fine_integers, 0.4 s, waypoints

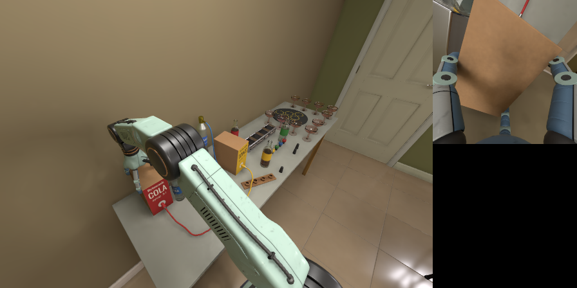R 641 112 188, -1 -1 -100, -7 100 -1, 142, tips 0 -83 145, 69 40 146, -69 41 146. Base. Head -38 38. Camera 38 157 772, 62 -49 -62, -62 -79 0
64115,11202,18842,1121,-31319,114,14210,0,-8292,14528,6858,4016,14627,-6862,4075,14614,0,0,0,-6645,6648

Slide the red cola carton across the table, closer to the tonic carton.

64140,11178,18859,1112,-31314,128,12602,0,-5293,15230,3636,1813,15288,-3593,1893,15261,4,0,1,-6644,6644
